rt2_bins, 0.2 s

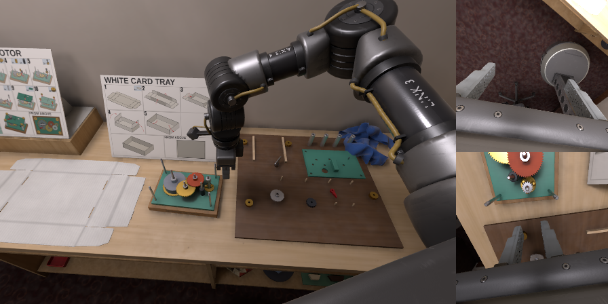R 499 -130 137, 0 0 -100, 96 -27 0, 29. L 295 458 312, 0 0 -100, 0 -100 0, 110. Base. Head -17 48. Camera 125 -23 653, 64 -19 -75, -29 -96 0

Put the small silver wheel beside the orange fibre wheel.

0 111 88 119 128 127 129 189 128 128 128 128 128 128 0 128 128 128 128 128
